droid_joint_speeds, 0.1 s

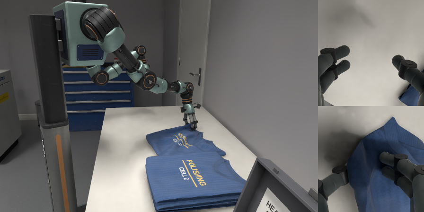R joints 36 -11 41 -23 -77 109, 597 -173 27, 6 -22 -97, -14 -97 21, 32, tips 0 -28 145, 12 20 146, -12 23 146. L joints 19 3 105 13 -115 124, 518 216 212, 15 -15 -98, 46 -86 21, 60, tips 0 39 146, 12 -38 147, -12 -38 146. Torso joints 835. Base. Camera -227 -1126 559, 51 81 -31, 85 -53 2

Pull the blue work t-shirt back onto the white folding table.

[0.01, -0.01, 0.00, -0.01, -0.01, 0.01, 0.54, 0.000, 0.014, 0.001, 0.000, -0.016, 0.005, 0.000, 0.000, 0.000, 0.00, 0.00, 0.00, 0.00, 0.00, 0.00, 0.53, 0.000, 0.000, 0.000, 0.000, 0.000, 0.000, 0.000, 0.000, 0.000, 0.000, 0.000, 0.000, 0.00]
